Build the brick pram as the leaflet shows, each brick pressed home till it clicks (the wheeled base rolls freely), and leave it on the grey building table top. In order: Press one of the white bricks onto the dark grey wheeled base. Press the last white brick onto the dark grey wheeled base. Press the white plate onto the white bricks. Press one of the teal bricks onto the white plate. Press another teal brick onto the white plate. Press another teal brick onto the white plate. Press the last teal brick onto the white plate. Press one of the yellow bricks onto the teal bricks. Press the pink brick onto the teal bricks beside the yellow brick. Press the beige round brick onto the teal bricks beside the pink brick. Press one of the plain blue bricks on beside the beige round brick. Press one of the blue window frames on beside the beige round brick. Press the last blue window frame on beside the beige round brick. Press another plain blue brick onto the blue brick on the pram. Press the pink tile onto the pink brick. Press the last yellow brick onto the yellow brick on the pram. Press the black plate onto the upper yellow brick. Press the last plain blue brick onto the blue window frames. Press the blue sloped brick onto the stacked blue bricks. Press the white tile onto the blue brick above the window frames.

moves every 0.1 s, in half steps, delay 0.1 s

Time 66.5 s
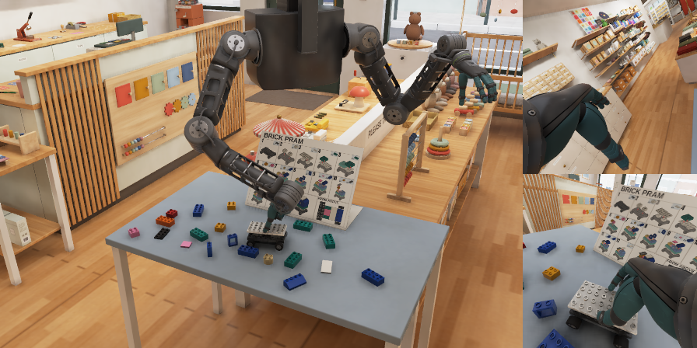C525 R503720622463593508521500598030t517514624i515574625m506545563r490543555e450642635 L670620645511594467470535589096t515512623i521394624m504394625r487393622e632654731

R499504502t499496500i500509500m500497508r500496507
R499500502t499495500i500510500m500499509r500497507
R499496502t498494500i499511500r500499506
R499488502t498495500i500504500
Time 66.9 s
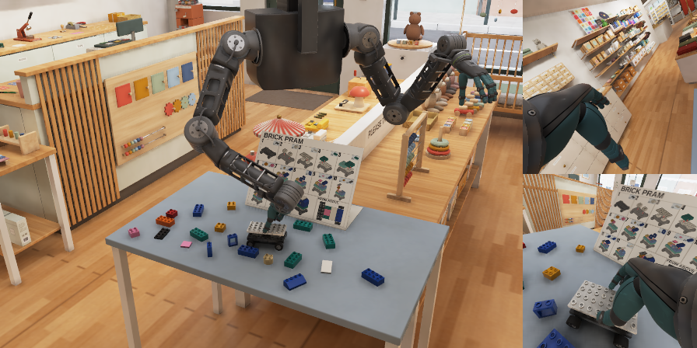C525 R503720622463593508521500598034t517513624i515581625m506542571r490540562e449642635 L670620645511594467470535589096t515512623i521394624m504394625r487393622e632654731

R500480500
R500482500t499500500i500499500
Rt500501500
R500498500
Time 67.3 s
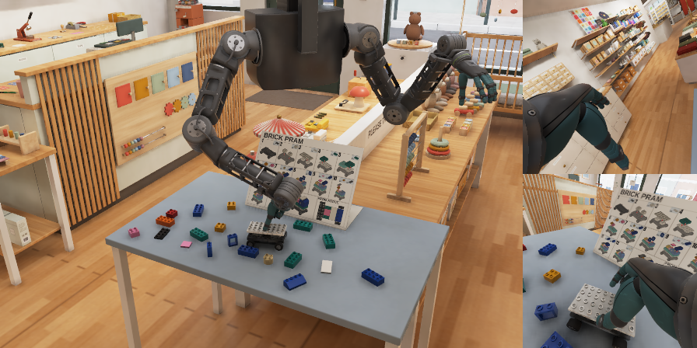C525 R503717622463593508521500598041t515508624i515585625m506543574r490540566e448641635 L670620645511594467470535589096t515512623i521394624m504394625r487393622e632654731

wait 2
Ri500501500m500500501
Rt500495501i502506501m499501512
R500500500t500487501i505511501m499510532
Rt500482499i506517499m499539546
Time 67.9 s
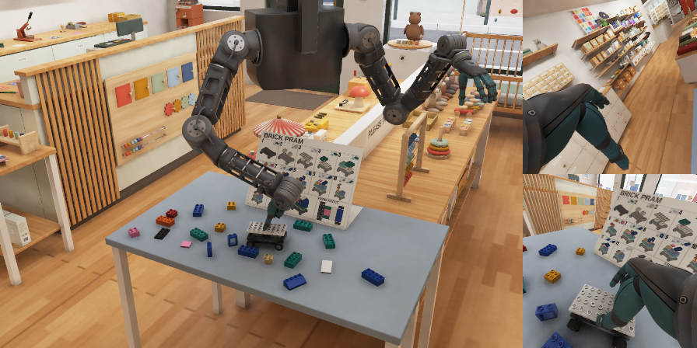C525 R503716622463593508521499598042t515508624i515587626m506543577r490540566e448641635 L670620645511594467470535589096t515512623i521394624m504394625r487393622e632654731

Rt500484498i506512499m501559537
Ri504508499m501544518
Ri503504499m501525502
Rm501511499
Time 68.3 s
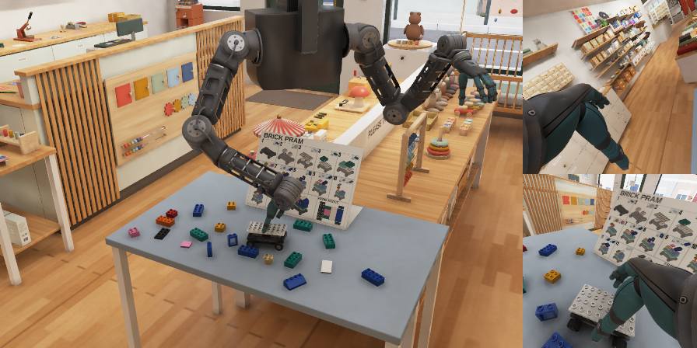C525 R503716622463593508521499598096t515488623i523604625m506595626r490540566e448641635 L670620645511594467470535589096t515512623i521394624m504394625r487393622e632654731

hold
R492494502501502498500t500511501i500489500m500488500
R477484502499506497500i500489500m500488500
R454480507497512493500t500515501i500490500m500488500
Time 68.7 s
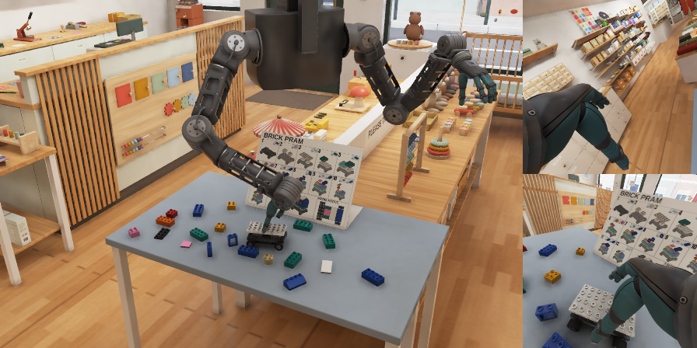C525 R503716622464593509521499598096t515490624i524601626m507603625r490540566e447641635 L670620645511594467470535589096t515512623i521394624m504394625r487393622e632654731

R428488510497518489500t500513500i500490500m500488500
R406496515497522486500t500513500i500488500m500488500
R396500516495526485500t500512500i500489500m500488500
R393500516493526484500t500505500i500496500m500495500
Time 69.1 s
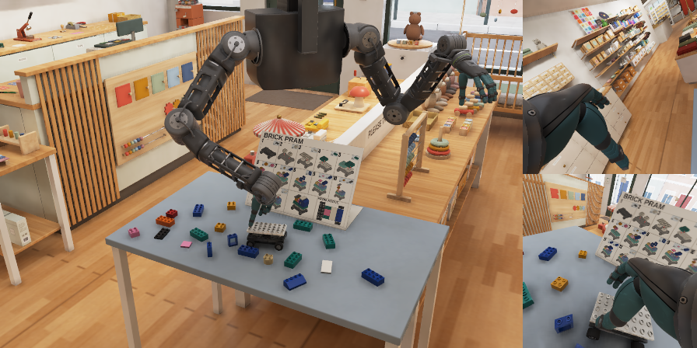C525 R489713624471595510532499595061t515508624i524585626m506584625r490540566e431635640 L670620645511594467470535589096t515512623i521394624m504394625r487393622e632654731

R392504515493526484500t500503500i500496500m500496500
R392508515492526486500t500499500i500499500m500499500
R393512516492526486500t500504500i500497500m500497500r500500499
R400516518492524486500t500502500m500499500r499500500
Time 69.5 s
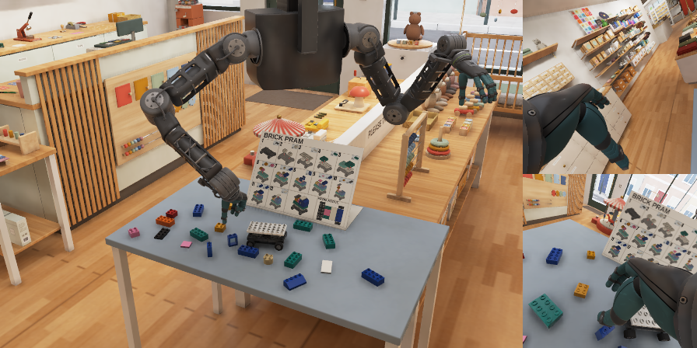C525 R467714627484598509549500587049t515514624i524579626m506578625r490540566e411621650 L670620645511594467470535589096t515512623i521394624m504394625r487393622e632654731

R405522516491524488500t500504500i500497500m500498500r500500499
R419528513492522490500t500501500i500500499m500501500r500500501
R435534509494518491500
R458536507495514492500t500499500i500501500m500501500
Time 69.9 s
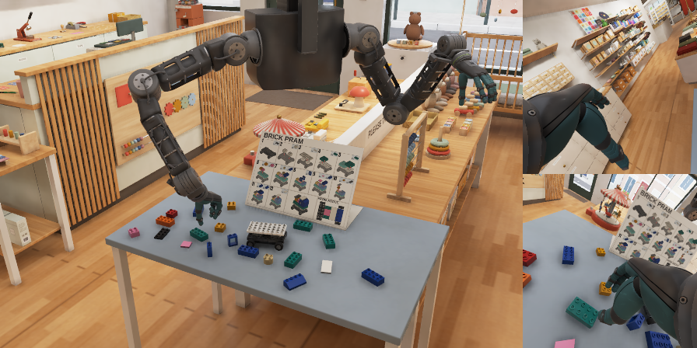C525 R448719630494600505564500577044t515517624i524576625m506576625r490540565e402607656 L670620645511594467470535589096t515512623i521394624m504394625r487393622e632654731

R475534506494510494500
R489526503495508497500
R497514501498504499500
R500504500
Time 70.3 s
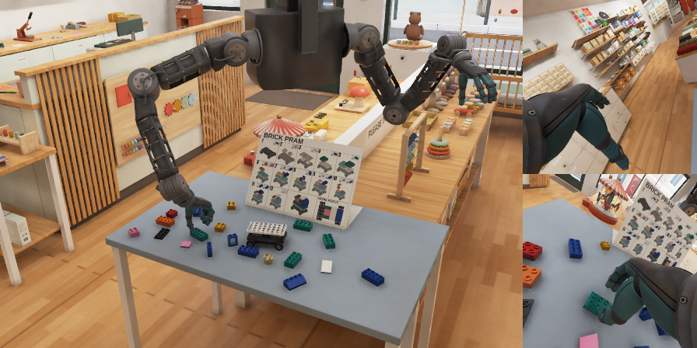C525 R442726631498600502570500572046t515516624i524577625m506577625r490540566e402607658 L670620645511594467469535589096t515512623i521394624m504394625r487393622e632654731

hold
hold
R498514499
R498528496500498500500
